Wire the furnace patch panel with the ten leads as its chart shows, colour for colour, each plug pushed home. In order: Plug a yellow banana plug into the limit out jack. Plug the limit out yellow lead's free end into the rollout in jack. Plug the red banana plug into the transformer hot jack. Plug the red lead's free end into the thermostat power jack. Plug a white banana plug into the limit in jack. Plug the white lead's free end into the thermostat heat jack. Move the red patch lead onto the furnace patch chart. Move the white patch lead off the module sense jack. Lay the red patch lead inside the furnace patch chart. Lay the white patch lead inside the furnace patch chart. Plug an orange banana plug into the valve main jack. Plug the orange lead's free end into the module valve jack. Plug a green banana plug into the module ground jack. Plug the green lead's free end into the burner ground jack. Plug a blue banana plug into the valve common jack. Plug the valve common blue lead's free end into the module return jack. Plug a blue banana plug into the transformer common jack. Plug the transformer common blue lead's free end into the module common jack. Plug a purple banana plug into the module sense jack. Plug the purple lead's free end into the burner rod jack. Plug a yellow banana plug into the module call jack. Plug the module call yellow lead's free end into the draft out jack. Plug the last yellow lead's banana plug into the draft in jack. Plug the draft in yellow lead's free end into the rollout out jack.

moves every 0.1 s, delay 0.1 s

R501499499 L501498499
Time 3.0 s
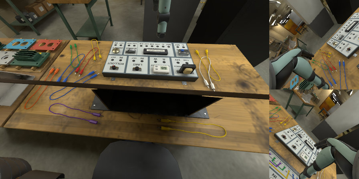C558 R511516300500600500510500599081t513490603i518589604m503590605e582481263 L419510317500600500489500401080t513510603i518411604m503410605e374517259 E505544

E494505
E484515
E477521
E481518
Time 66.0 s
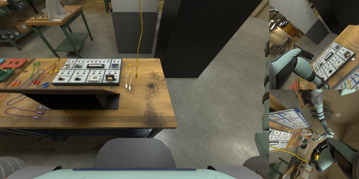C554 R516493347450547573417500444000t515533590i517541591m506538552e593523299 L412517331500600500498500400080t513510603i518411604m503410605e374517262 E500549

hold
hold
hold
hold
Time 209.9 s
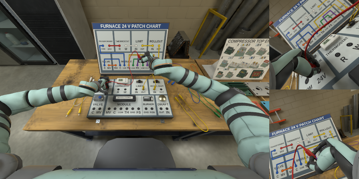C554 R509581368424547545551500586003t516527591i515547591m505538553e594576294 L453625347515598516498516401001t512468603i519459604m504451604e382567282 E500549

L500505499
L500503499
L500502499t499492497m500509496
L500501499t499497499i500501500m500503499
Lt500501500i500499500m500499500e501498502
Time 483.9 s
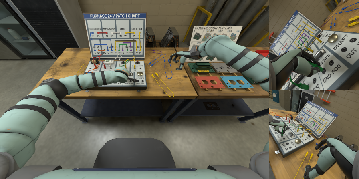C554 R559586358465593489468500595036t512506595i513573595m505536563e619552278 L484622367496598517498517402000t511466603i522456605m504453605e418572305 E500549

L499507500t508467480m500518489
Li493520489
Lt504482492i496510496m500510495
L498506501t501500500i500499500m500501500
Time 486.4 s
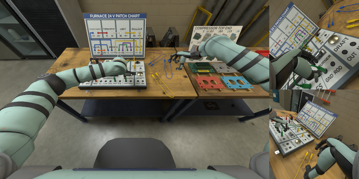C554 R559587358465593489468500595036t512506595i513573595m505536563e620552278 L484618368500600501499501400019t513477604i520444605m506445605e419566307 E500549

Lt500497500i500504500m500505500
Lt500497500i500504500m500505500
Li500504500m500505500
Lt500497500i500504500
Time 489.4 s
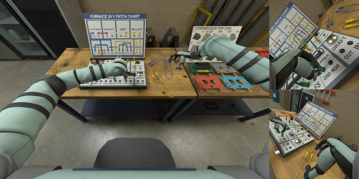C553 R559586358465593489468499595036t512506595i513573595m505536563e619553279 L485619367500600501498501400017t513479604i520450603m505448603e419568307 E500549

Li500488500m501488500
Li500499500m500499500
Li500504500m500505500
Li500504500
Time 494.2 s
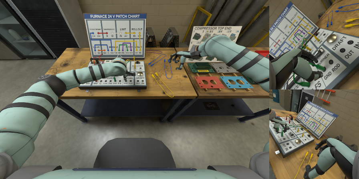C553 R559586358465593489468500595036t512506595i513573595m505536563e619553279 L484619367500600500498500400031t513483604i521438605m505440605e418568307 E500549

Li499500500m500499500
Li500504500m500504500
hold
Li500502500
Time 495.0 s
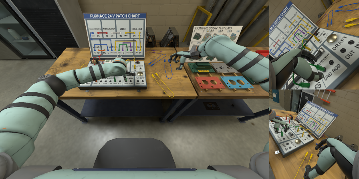C554 R559587358465593488468500595036t512506595i513573595m505536563e619552278 L484619367500600500498500400036t513485605i520436605m506436605e418568306 E500549

L500495499t500495500i500505500m500505500
L500495499t500495500
L500496500t500495500i500504500m500505500
Lt500495499m500502500
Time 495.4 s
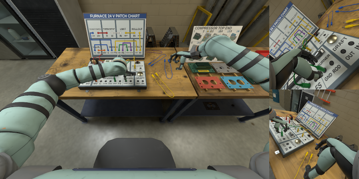C554 R559586358465593489468500595036t512506595i513573595m505536563e620552278 L485618367500600500498500400028t513481605i520441605m506440605e418567306 E500549

Lt501483496i499508499m500507498
Lt500497500i500504500m500504500
Lt500499500i500504500m500504500
Lt499502501i501503500m500503501
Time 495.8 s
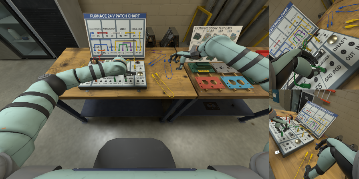C554 R559587358465593489468500595036t512506595i513573595m505536563e620552278 L485618367500600500498500400013t513471603i519446605m506446604e419567306 E500549

Lt499499501i500504501m500504501
Li500504500m500504500
Lt500497500i500505500m500505500
Lt501497499i500503499m500502499
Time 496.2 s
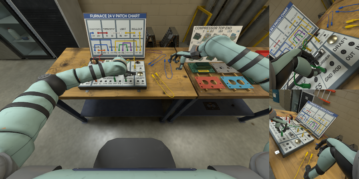C554 R559587358465593489468500595036t512506595i513573595m505536563e620552278 L485618367500600500498500400010t512472605i520450605m506450605e419567306 E500549

Lt502485495i499508498m499507497
Lt500498500i500501500m500501500
Lt501487495i499506497m499506497
Lt503477488i498511495m499512494
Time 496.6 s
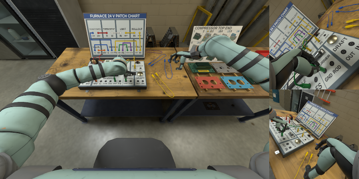C554 R559587358465593489468500595036t512506595i513573595m505536563e620552278 L485618367500600500498500400000t513466603i520455605m505454604e419567306 E500549

Lt503474486i497513494m499513493
Lt503480489i498509497m500509496
L498501501t503485493i499505498m501502500
L498504501t502492497i500503499m501499502
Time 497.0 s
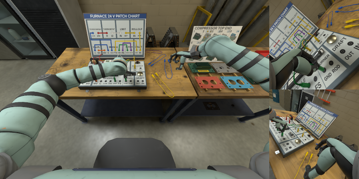C553 R559586358465593489468500595036t512506595i513573595m505536563e619552278 L485618367500600500498500400000t512460601i519460603m504463599e419567307 E500549

L498507501t501499500i500499501m501495504
L499510500t500506503i500497502m501492505
L499513500t500507503i500496502
L498513501
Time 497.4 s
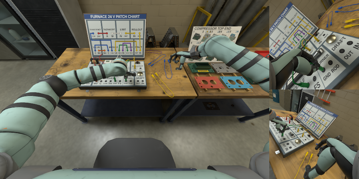C553 R559586359465593489468499595036t512506595i513573595m505536563e619553279 L485620368500600501498501400000t513461602i519460604m504463601e419568308 E500549

L497513501i500497501
hold
hold
L497506501e501499501
L497501501e500496502
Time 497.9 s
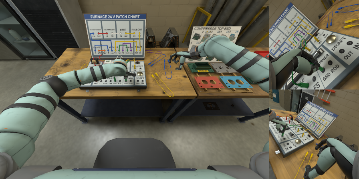C553 R559587359465593489468499595036t512506595i513573595m505536563e619553280 L485620368501600501498501400000t513461602i519459604m504463601e419569308 E500549

L498500501t500510502i501492502m501488505
L498500501t500517502i501485502m501481504
Lt500522502i501480502m501478504
Li501480501m501478504
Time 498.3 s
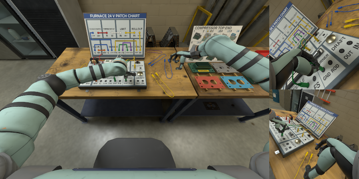C554 R559586358465593489468500595036t512506595i513573595m505536563e619552279 L485619366500600500497500400000t513467603i520458604m505461601e418567307 E500549

Lt500510500i501477501m501474504
Li501479501m501473504
Li499492500m501480502
Li499501501m500498501
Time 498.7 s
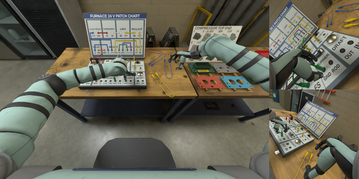C554 R559587358465593488468500595036t512506595i513573595m505536563e619553278 L485620367500600500498500400037t513484605i521434605m505435605e419567307 E500549

Li499505500m500506500
Lm500508500
Lm500505500
Li500501500
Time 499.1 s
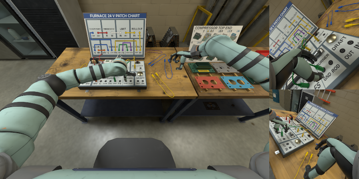C554 R559586358465593489468500595036t512506595i513573595m505536563e620552278 L485619367500600500498500400038t513485604i520435605m506434605e418567306 E500549

L499499500
hold
Lt500498500i500502500m500503500
L499496498t500495500i500504500m500505500
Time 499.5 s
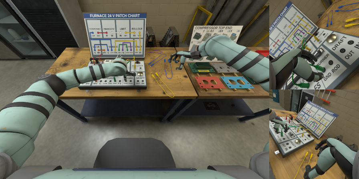C554 R559586358465593488468500595036t512506595i513573595m505536563e619552277 L485620366500600500498500400036t513485604i520436605m506436605e419567306 E500549

L498495499i500504500m500505500
L498495499t500496500i500504500m500504500
L498496499500499500500i500501500m500502499
L498497500t501485496i499507499m500508497
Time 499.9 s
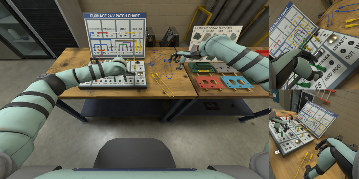C554 R559586358465593489468500595036t512506595i513573595m505536563e620552278 L484618367500600500498500400027t513481605i520440605m505441605e418566306 E500549

Lt500498499i500501500m500502499
Lt501486496i499507498m500507498
Lt499504502i500499501m500499502
Lt499501502i500502501m500502502
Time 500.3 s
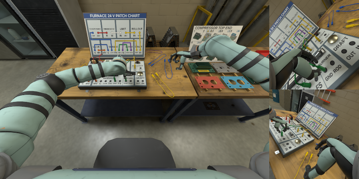C554 R559586358465593489468500595036t512506595i513573595m505536563e620552278 L484618367500600500499500400015t514473603i520444604m506446604e418566306 E500549

Lt499503502i501501501m500502501
Lt500498500i500504500m500504500
Lt500496500i500505500m500505500
Lt500496500i500505500m500504500
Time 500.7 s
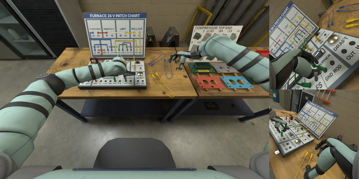C554 R559586358465593489468500595036t512506595i513573595m505536563e620552278 L484618367500600500499500400013t513473604i520447605m506449605e418566306 E500549

Lt500497500i500505500
Lt500493498i500504499m500504499
Lt502481492i498509496m499510495
Lt500498500i500501500m500501500
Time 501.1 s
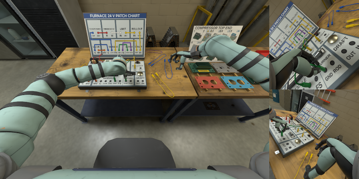C554 R559586358465593489468500595036t512506595i513573595m505536563e620552278 L484618367500600500499500400003t513469604i520452605m506453605e418566306 E500549

Lt501493498i499505499m500503499
Lt502486494i498509497m500504498
Lt502484493i498511496m499506497
L499502499t502489496i499508497m499503499
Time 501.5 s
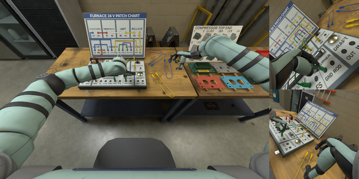C554 R559586358465593489468500595036t512506595i513573595m505536563e620552278 L484618367500600500499500400000t513464603i520454605m505458603e418566306 E500549

L499505498t501494498i499505498m500500501
L499507498t501498500i500501500m500498502
L499510499500500500500t501500500i500498501
L498512499t500501500m500498501
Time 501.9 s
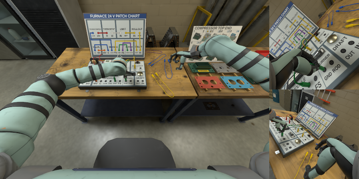C553 R559586358465593489468500595036t512506595i513573595m505536563e619552278 L484619367500600500498500400000t513462602i519459603m505459603e418567307 E500549

L498513499t500501500i501496502m501498501
Lt500501500m501497501
Lt500501501
hold
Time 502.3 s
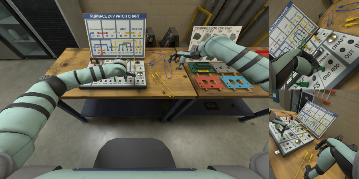C553 R559586358465593489468500595036t512506595i513573595m505536563e619553279 L484621367500600501499501400000t513465603i519461602m505460603e418568307 E500549

Lt500501501i501494503
Lt500501500
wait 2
L498504499
L498500499t500503500i502488503m501490503
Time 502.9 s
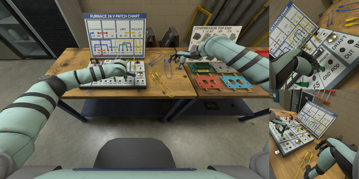C553 R559586358465593489468500595036t512506595i513573595m505536563e619553279 L484620367500600501499501400000t512468604i519461603m505459603e418568307 E500549

Lt501508500i501481503m501483502
L499500500t501513501i502476502m500476502
Lt500515500i502471501m500471500
Li501468500m500473500
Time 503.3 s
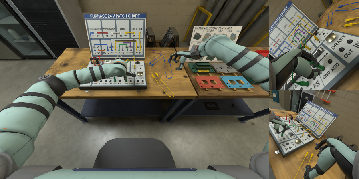C553 R559586358465593489468500595036t512506595i513573595m505536563e619552279 L484620366500600500498500400016t513477605i520450603m505445604e418568307 E500549

Li499485500m500490500
Li499502501m500504501
Li499510501m500510501
Li500509501
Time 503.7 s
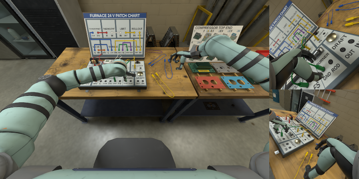C554 R559586358465593488468500595036t512506595i513573595m505536563e619552277 L484621366500600500498500400042t512485604i520430605m505430605e418568306 E500549

hold
hold
hold
hold
